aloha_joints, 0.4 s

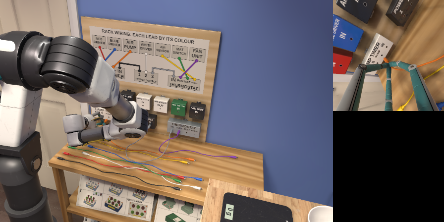R joints 41 16 -98 77 -21 -70 -69, 643 3 832, 86 -9 -51, -51 5 -86, 0, tips 0 -1 197, 5 3 200, -4 3 201. Torso joints 513. Base. Camera -521 -507 1629, 86 12 -50, 17 -99 4
[0.709, 0.283, -1.711, 1.336, -0.373, -1.223, -1.208, 0.00, 0.000, -0.001, 0.197, 0.005, 0.003, 0.200, -0.004, 0.003, 0.201, 0.513, 0.000, 0.000, 0.000]

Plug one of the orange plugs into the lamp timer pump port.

[0.713, 0.279, -1.708, 1.325, -0.368, -1.215, -1.209, 0.33, 0.000, 0.025, 0.185, -0.033, -0.020, 0.177, 0.034, -0.020, 0.176, 0.513, 0.000, 0.000, 0.000]
